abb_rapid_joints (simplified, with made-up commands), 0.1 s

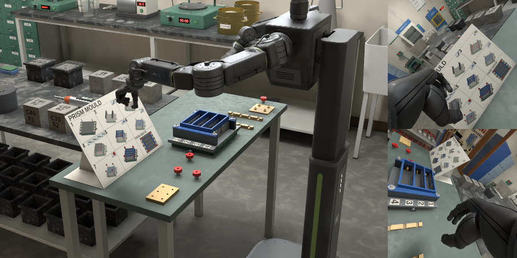R joints 70 78 -87 116 87 -42 -12, 452 -268 1023, -2 0 -100, 68 73 -1, 27, tips 12 19 105, 20 59 105, 5 60 105, -8 34 55, -18 33 50. L joints 74 79 -79 98 84 -49 5, 533 403 1081, 0 -1 -100, -97 26 0, 11, tips 14 -23 91, 14 -56 92, 6 -37 62, -8 -34 56, -18 -33 50. Torso joints 841. Base. Camera -555 1891 1815, 44 -80 -41, -88 -48 -1
T_ROB_R: MoveAbsJ [69.9,77.8,-86.6,115.7,87.1,-41.5,-12.4], v10, fine, tool0;
T_ROB_R: g_MoveTo 27.2;
T_ROB_R: Set_thumb [12.1,19.3,104.7];
T_ROB_R: Set_index [20.1,58.5,105.0];
T_ROB_R: Set_middle [5.5,59.7,104.8];
T_ROB_R: Set_ring [-8.1,33.7,55.5];
T_ROB_R: Set_little [-18.1,33.0,49.8];
T_ROB_L: MoveAbsJ [73.7,78.9,-78.8,97.6,83.6,-48.5,4.9], v10, fine, tool0;
T_ROB_L: g_MoveTo 10.9;
T_ROB_L: Set_thumb [14.1,-23.1,90.6];
T_ROB_L: Set_index [14.3,-56.4,91.5];
T_ROB_L: Set_middle [5.7,-36.9,61.8];
T_ROB_L: Set_ring [-8.2,-33.9,55.7];
T_ROB_L: Set_little [-18.0,-32.7,49.7];
Set_torso [840.9];
Set_base [0.0,0.0,0.0];

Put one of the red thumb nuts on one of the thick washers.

T_ROB_R: MoveAbsJ [71.9,79.9,-83.9,109.9,87.0,-44.0,-6.2], v300, fine, tool0;
T_ROB_R: g_MoveTo 27.5;
T_ROB_R: Set_thumb [12.3,19.1,104.8];
T_ROB_R: Set_middle [5.4,60.3,104.9];
T_ROB_R: Set_ring [-8.1,33.9,55.0];
T_ROB_R: Set_little [-18.2,33.4,49.3];
T_ROB_L: g_MoveTo 11.2;
T_ROB_L: Set_thumb [14.2,-23.2,90.6];
T_ROB_L: Set_index [14.3,-56.6,91.6];
T_ROB_L: Set_middle [5.7,-37.0,61.9];
T_ROB_L: Set_ring [-8.2,-34.0,55.3];
T_ROB_L: Set_little [-17.8,-32.7,49.8];
Set_base [-0.1,0.0,0.0];
